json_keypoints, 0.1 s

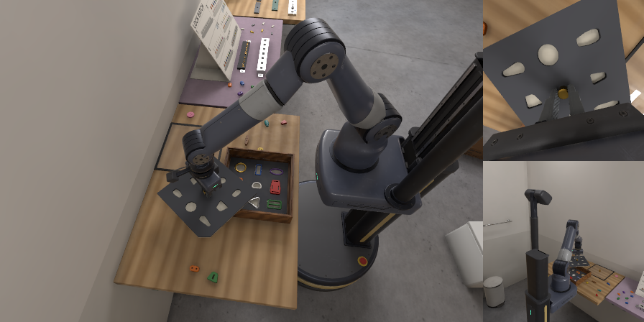R 532 199 101, 0 0 -100, 73 -68 0, 19. Base. Camera 382 596 871, 6 -56 -83, -99 -12 1
{"arm": {"points": [531.9, 198.4, 220.5, 518.0, 211.7, 100.5, 546.3, 185.4, 100.5]}, "base": [0.0, 0.0, 0.000]}

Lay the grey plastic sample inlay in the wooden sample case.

{"arm": {"points": [482.8, 171.1, 220.7, 475.7, 183.5, 100.7, 490.4, 158.7, 100.8]}, "base": [0.1, 0.1, 0.000]}
